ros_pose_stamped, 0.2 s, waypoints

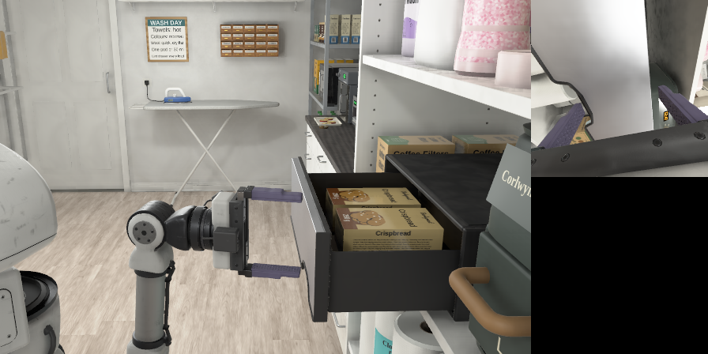R 635 -90 82, 55 -84 -1, 1 -1 100, 110. Camera 82 -555 386, 70 66 -28, 69 -73 0
pose: {position: {x: 0.6349, y: -0.0900, z: 0.0823}, orientation: {x: 0.680, y: 0.204, z: 0.201, w: 0.675}}
gripper: {position: 0.1100}

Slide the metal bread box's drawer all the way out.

pose: {position: {x: 0.6167, y: -0.0593, z: 0.0823}, orientation: {x: 0.680, y: 0.204, z: 0.201, w: 0.675}}
